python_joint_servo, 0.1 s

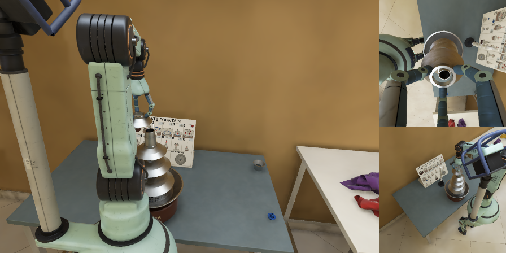R joints -9 -11 115 0 71 43, 323 52 512, 0 1 -100, 83 -56 -1, 48, tips 0 -31 146, 27 16 146, -29 17 146. Torso joints 313. Base. Camera -509 -226 913, 88 7 -47, 10 -99 4
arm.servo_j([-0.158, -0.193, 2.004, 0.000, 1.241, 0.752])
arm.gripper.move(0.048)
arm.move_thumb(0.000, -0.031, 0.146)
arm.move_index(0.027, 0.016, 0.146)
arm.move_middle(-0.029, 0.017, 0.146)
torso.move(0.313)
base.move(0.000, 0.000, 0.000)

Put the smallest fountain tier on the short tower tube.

arm.servo_j([-0.063, -0.179, 2.051, -0.011, 1.185, 0.661])
arm.gripper.move(0.034)
arm.move_thumb(0.000, -0.007, 0.135)
arm.move_index(-0.006, -0.002, 0.127)
arm.move_middle(0.004, -0.002, 0.128)
